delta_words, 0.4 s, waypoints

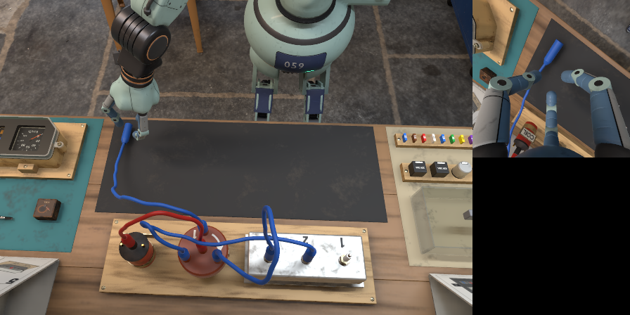R -241 688 447, -30 95 -9, 95 30 -1, 35, tips 0 -25 146, 22 13 146, -22 13 147. Base. Camera 772, -1 89 46, 100 1 0

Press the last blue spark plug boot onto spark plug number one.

R left 22 down 39 away 12 tipaway 8 cw 4 tipright 14 open 1t500499500i500501500m500500500 B500500500
